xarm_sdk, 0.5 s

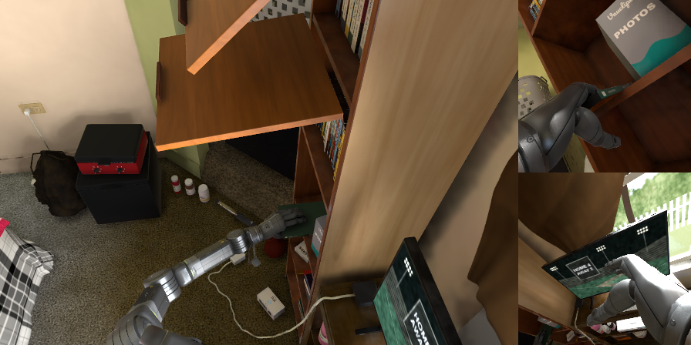R 392 -191 441, 60 66 -45, 75 -66 2, 96, tips 15 -12 123, 21 106 124, 4 106 125, -13 107 122, -28 104 102. L 718 436 -23, 86 -14 -49, -48 8 -87, 86, tips 15 3 124, 21 -98 125, 4 -98 125, -13 -97 122, -27 -98 106. Camera 225 -195 1253, 30 56 -77, 88 -48 -1
right.set_servo_cartesian([391.9, -191.3, 440.9, 177.5, -63.0, 50.7])
right.set_gripper_position(850)
right.move_thumb(14.9, -12.0, 123.1)
right.move_index(21.1, 105.6, 124.2)
right.move_middle(3.9, 106.3, 125.3)
right.move_ring(-12.5, 106.7, 121.6)
right.move_little(-28.2, 104.3, 102.2)
left.set_servo_cartesian([717.8, 436.3, -22.5, -119.3, 0.1, -99.1])
left.set_gripper_position(762)
left.move_thumb(15.3, 2.8, 124.2)
left.move_index(20.9, -98.2, 124.9)
left.move_middle(3.9, -98.4, 125.3)
left.move_ring(-12.5, -97.2, 121.9)
left.move_little(-27.3, -97.8, 105.7)

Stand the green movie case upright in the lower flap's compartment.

right.set_servo_cartesian([392.9, -190.4, 440.7, 177.5, -63.0, 50.7])
left.set_servo_cartesian([714.7, 437.5, -8.1, -119.8, 0.0, -99.1])
left.set_gripper_position(725)
left.move_thumb(15.4, 3.0, 124.1)
left.move_index(20.9, -95.1, 125.8)
left.move_middle(3.9, -95.3, 125.3)
left.move_ring(-12.5, -96.4, 121.6)
left.move_little(-27.2, -97.7, 105.8)
